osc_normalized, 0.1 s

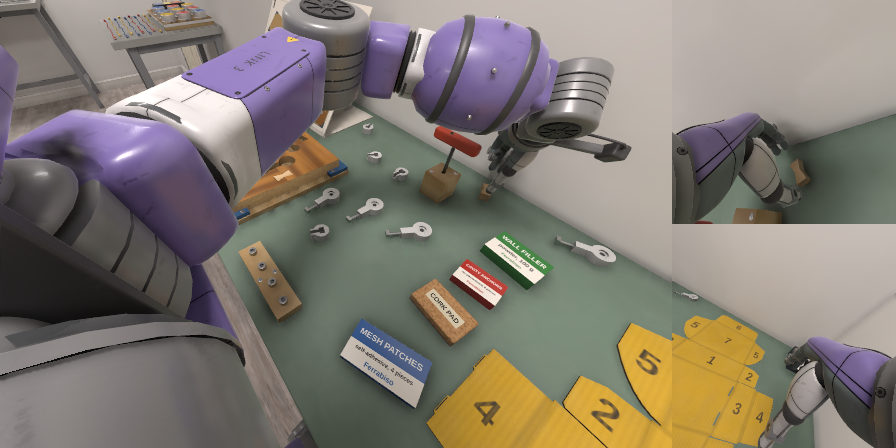R 277 -417 284, 0 0 -100, 99 -17 0, 96, tips 15 -12 123, 21 106 124, 4 106 125, -13 107 122. L 654 196 55, -1 13 -99, -92 -39 -4, 56, tips 15 -12 124, 24 -82 126, 6 -82 125, -10 -40 66. Base. Head 53 49. Camera 155 62 378, 39 52 -76, 80 -60 0

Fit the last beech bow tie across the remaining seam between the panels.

[0.000, 0.000, 0.000, 0.000, 0.000, 0.000, -1.00, 0.000, 0.000, 0.000, 0.000, 0.000, 0.000, 0.000, 0.000, 0.000, 0.000, 0.000, 0.000, 0.001, -0.002, -0.011, 0.000, 0.000, 0.000, -0.16, 0.000, 0.000, 0.000, 0.000, 0.000, 0.000, 0.000, 0.000, 0.000, 0.000, 0.000, 0.000, 0.000, 0.000, 0.000, 0.000, 0.000]
